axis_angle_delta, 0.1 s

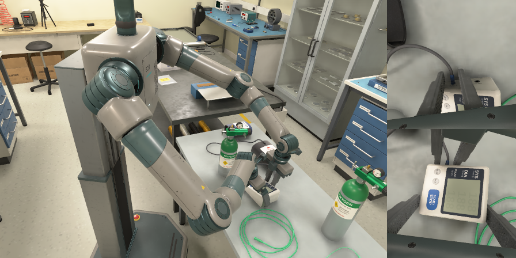R 591 -1 32, 35 24 -91, 57 -82 0, 128. L 657 71 30, -7 9 -99, 57 -82 -11, 28. Base. Camera 358 -835 918, -7 82 -56, 99 11 4

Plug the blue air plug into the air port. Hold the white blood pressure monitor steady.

right position: -0.2 -0.1 0.4; rotation: -0.67 -0.73 0.14 0.1
left position: 0.0 0.0 0.4
base: 0.0 0.0 0.0
